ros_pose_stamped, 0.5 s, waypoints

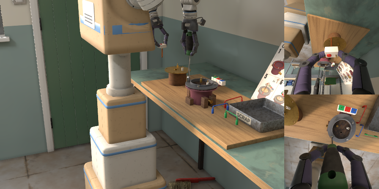R 304 -76 248, 1 -1 -100, 16 -99 1, 20, tips 0 -17 145, 0 19 146. L 332 270 218, 13 -47 -88, 97 26 0, 31, tips 0 24 146, 0 -23 146. Base. Camera -451 -1400 591, 35 87 -34, 93 -37 -1
right_pose: {position: {x: 0.3041, y: -0.0761, z: 0.2476}, orientation: {x: 0.997, y: 0.082, z: 0.004, w: 0.003}}
right_gripper: {position: 0.0197}
right_thumb: {thumb_x: 0.0000, thumb_y: -0.0171, thumb_z: 0.1455}
right_index: {index_x: 0.0000, index_y: 0.0192, index_z: 0.1462}
left_pose: {position: {x: 0.3318, y: 0.2702, z: 0.2183}, orientation: {x: 0.590, y: 0.768, z: -0.151, w: 0.198}}
left_gripper: {position: 0.0306}
left_thumb: {thumb_x: 0.0000, thumb_y: 0.0240, thumb_z: 0.1456}
left_index: {index_x: 0.0000, index_y: -0.0232, index_z: 0.1464}
base: {forward: 0.0000, left: 0.0000, turn_left: 0.000}

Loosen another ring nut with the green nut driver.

right_pose: {position: {x: 0.3037, y: -0.0758, z: 0.2469}, orientation: {x: 0.772, y: 0.636, z: 0.003, w: 0.002}}
right_gripper: {position: 0.0054}
right_thumb: {thumb_x: 0.0000, thumb_y: -0.0041, thumb_z: 0.1400}
right_index: {index_x: 0.0000, index_y: -0.0008, index_z: 0.1382}
left_pose: {position: {x: 0.3314, y: 0.2697, z: 0.2192}, orientation: {x: 0.590, y: 0.769, z: -0.150, w: 0.197}}
left_gripper: {position: 0.0157}
left_thumb: {thumb_x: 0.0000, thumb_y: 0.0132, thumb_z: 0.1419}
left_index: {index_x: 0.0000, index_y: -0.0071, index_z: 0.1408}
base: {forward: 0.0004, left: -0.0003, turn_left: 0.000}
